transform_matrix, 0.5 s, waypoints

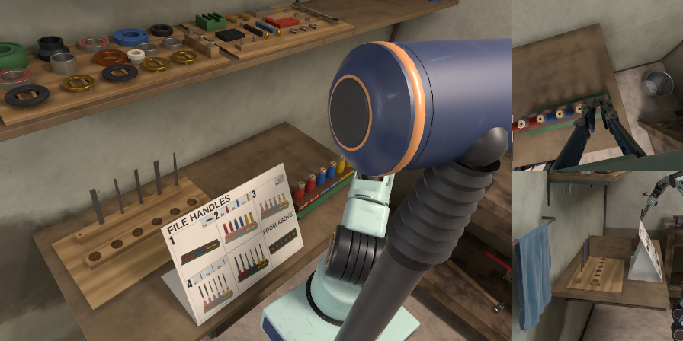R 455 -577 206, 43 5 -90, 11 -99 0, 12. Base. Camera -155 450 942, 57 -50 -65, -59 -80 9
matrix: 0.894 0.114 0.432 0.455 0.101 -0.994 0.053 -0.577 0.436 -0.004 -0.900 0.206; gripper: 0.012
base: 0.000 0.000 0.000

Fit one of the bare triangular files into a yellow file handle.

matrix: 0.894 0.113 0.433 0.455 0.100 -0.994 0.053 -0.577 0.436 -0.004 -0.900 0.205; gripper: 0.036
